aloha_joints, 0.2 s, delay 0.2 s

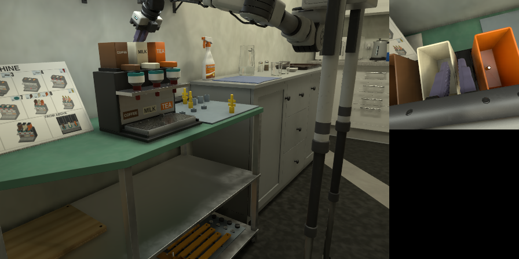R joints -89 103 79 85 76 64 2, 765 393 1128, 61 -1 -79, 0 -100 1, 15. Torso joints 650. Base. Camera -147 1172 1103, 61 -74 -27, -78 -63 -3
[-1.558, 1.804, 1.373, 1.477, 1.321, 1.124, 0.031, 0.14, 0.650, 0.000, 0.000, 0.000]

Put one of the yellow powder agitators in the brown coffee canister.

[-1.575, 1.836, 1.309, 1.471, 1.260, 1.193, 0.094, 0.14, 0.650, 0.000, 0.000, 0.000]
